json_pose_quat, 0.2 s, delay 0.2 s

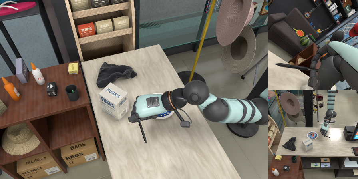R 575 -123 167, 26 -27 -93, 94 -14 30, 0, tips 15 36 108, 21 53 110, 5 45 64, -12 43 57, -28 40 52. Base. Camera 719 257 866, -20 -58 -79, -94 33 0
{"arm": {"position": [0.575, -0.123, 0.167], "rotation": [0.191, 0.755, 0.627, 0.011], "gripper": 0.000, "thumb": [0.015, 0.036, 0.108], "index": [0.021, 0.053, 0.110], "middle": [0.005, 0.045, 0.064], "ring": [-0.012, 0.043, 0.057], "little": [-0.028, 0.040, 0.052]}, "base": [0.000, 0.000, 0.000]}

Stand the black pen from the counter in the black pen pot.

{"arm": {"position": [0.649, -0.142, 0.219], "rotation": [0.279, 0.669, 0.689, -0.027], "thumb": [0.017, 0.044, 0.104], "index": [0.020, 0.046, 0.106], "middle": [0.005, 0.045, 0.063], "little": [-0.028, 0.040, 0.051]}}
